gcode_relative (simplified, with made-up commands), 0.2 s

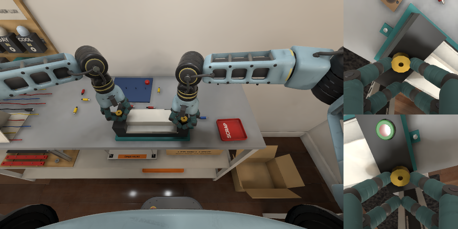R 400 -41 912, -11 2 -99, -26 -96 1, 20, tips 19 -18 131, 19 18 130, -19 8 127, -19 -7 127. L 432 198 913, -9 -6 -99, 58 -81 0, 19, tips 18 18 130, 19 -17 131, -19 -6 127, -19 6 127. Base. Head 0 55. Camera 125 1 1359, 57 0 -82, 0 -100 0

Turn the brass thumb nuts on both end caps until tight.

T1 G91 G1 X5.1 Y5.9 Z-0.1 A0.0 B-0.3 C-25.5 S5.5
T1 M100 (thumb) 0.1 2.2 0.0
T1 M100 (index) 0.0 -1.2 -0.1
T1 M100 (middle) 0.0 -1.7 0.2
T1 M100 (ring) 0.0 1.7 0.2
T2 G91 G1 X-1.4 Y6.9 Z0.1 A-0.2 B-0.1 C-25.5 S4.1
T2 M100 (thumb) 0.2 1.3 1.4
T2 M100 (index) 0.0 -3.8 2.0
T2 M100 (middle) 0.0 -3.1 1.5
T2 M100 (ring) 0.0 2.1 1.5
